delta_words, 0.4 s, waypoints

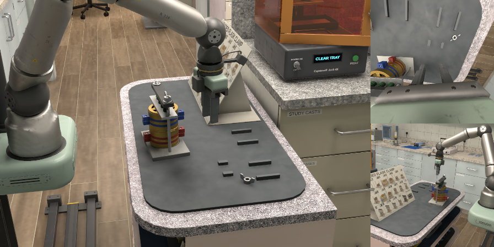R 52 564 1203, 0 100 0, 41 0 -91, 36. Base. Camera 741, -1 44 90, 100 3 0

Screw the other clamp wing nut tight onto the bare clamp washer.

R right 72 down 61 near 54 cw 28 close 3 B500500500
